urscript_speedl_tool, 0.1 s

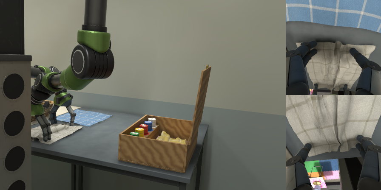R -438 381 1041, 1 100 0, 94 -1 -34, 117, tips 0 -68 145, 12 67 147, -12 67 146. L -376 381 1229, -2 100 1, 94 2 -34, 85, tips 0 52 145, 12 -49 147, -12 -50 147. Base. Camera 1200, 1 18 98, 100 -5 0

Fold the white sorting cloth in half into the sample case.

speedl(in_tool([0.004, 0.011, -0.041, 0.00, 0.00, 0.00]), a=5) # right
rq_move(16) # right
set_thumb([0.000, 0.000, 0.000]) # right
set_index([0.000, 0.000, 0.000]) # right
set_middle([0.000, 0.000, 0.000]) # right
speedl(in_tool([-0.004, 0.006, -0.037, 0.00, 0.00, 0.00]), a=5) # left
rq_move(84) # left
set_thumb([0.000, 0.000, 0.000]) # left
set_index([0.000, 0.000, 0.000]) # left
set_middle([0.000, 0.000, 0.000]) # left
set_base([0.000, 0.000, 0.00])
